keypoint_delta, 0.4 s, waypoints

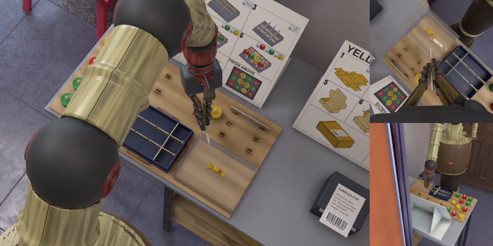R 107 1240 501, 11 93 -36, -96 1 -26, 1. Camera 1347, 4 93 37, 100 -5 0

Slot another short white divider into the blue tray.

R436503493447501489455501509
